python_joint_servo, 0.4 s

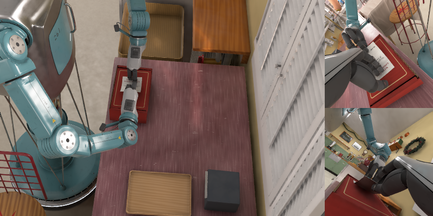R joints 39 34 -79 72 -7 54 50, 365 -18 878, -3 83 -56, 8 56 83, 2, tips 15 38 124, 21 54 125, 5 57 125. L joints 66 39 -98 106 70 -43 -19, 359 82 858, 0 10 -99, -6 99 10, 23, tips 15 -27 124, 21 -65 125, 4 -65 125. Torso joints 381. Base. Camera 513 -1057 2224, -1 59 -81, 99 11 6
right.servo_j([0.680, 0.585, -1.378, 1.251, -0.130, 0.939, 0.876])
right.gripper.move(0.002)
right.move_thumb(0.015, 0.038, 0.124)
right.move_index(0.021, 0.054, 0.125)
right.move_middle(0.005, 0.057, 0.125)
left.servo_j([1.154, 0.687, -1.706, 1.855, 1.228, -0.745, -0.328])
left.gripper.move(0.023)
left.move_thumb(0.015, -0.027, 0.124)
left.move_index(0.021, -0.065, 0.125)
left.move_middle(0.004, -0.065, 0.125)
torso.move(0.381)
base.move(0.000, 0.000, 0.000)

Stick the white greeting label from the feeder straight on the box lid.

right.gripper.move(0.020)
right.move_thumb(0.015, 0.027, 0.124)
right.move_index(0.021, 0.063, 0.126)
right.move_middle(0.005, 0.063, 0.125)
left.servo_j([1.151, 0.687, -1.708, 1.852, 1.228, -0.743, -0.330])
left.gripper.move(0.026)
left.move_index(0.021, -0.069, 0.126)
left.move_middle(0.004, -0.068, 0.126)
